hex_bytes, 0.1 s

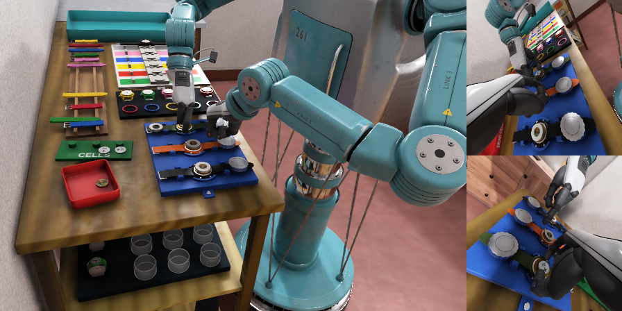R -72 473 783, -1 100 0, 12 0 -99, 14, tips 18 27 107, 17 66 109, 7 44 63. L 22 440 654, 1 100 -1, 66 -2 -75, 0, tips 33 -78 94, 29 -110 121, 5 -40 64. Base. Camera 1297, 6 57 82, 99 -11 0

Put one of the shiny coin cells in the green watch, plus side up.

80080D7D9800800800DDC800800800800800800800815817800800800800800800FFF800800800800800800800800800800800800
